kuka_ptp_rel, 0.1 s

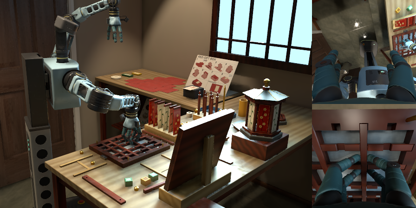R joints 64 90 -84 134 76 -76 28, 322 -323 22, 0 -1 -100, 95 30 -1, 14, tips 19 -15 130, 19 14 130, -19 14 131, -19 -15 131. L joints 164 11 -135 64 -20 111 -54, 396 114 503, 0 0 -100, 0 -100 0, 112, tips 19 66 131, 19 -66 131, -19 -66 131, -19 66 131. Torso joints 666. Base. Camera -324 -1882 765, 43 85 -30, 89 -45 2

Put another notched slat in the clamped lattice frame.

R: GRIP(18.3)
